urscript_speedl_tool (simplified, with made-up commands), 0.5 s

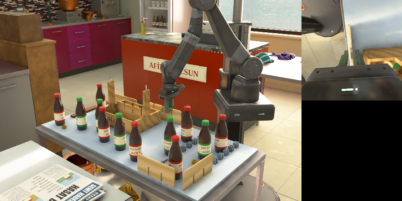R 85 644 1623, 0 100 0, -66 0 -75, 24. Base. Camera 724, -1 34 94, 100 2 0

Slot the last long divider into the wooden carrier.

speedl(in_tool([0.000, 0.001, 0.002, 0.00, -0.02, 0.00]), a=5)
rq_move(255)
set_base([0.000, 0.000, 0.000])
